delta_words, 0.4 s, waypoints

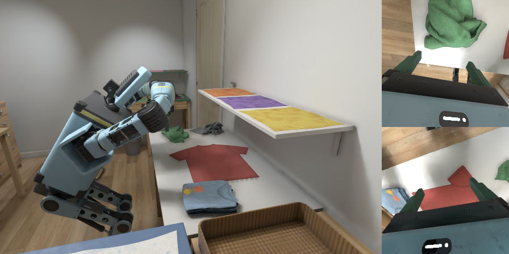R -139 375 1114, 0 100 0, -17 0 99, 110. L -185 425 1513, 0 100 0, 17 0 -98, 110. Base. Camera 598, 0 33 95, 100 1 0

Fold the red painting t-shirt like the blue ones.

R right 0 L right 0 B490446526
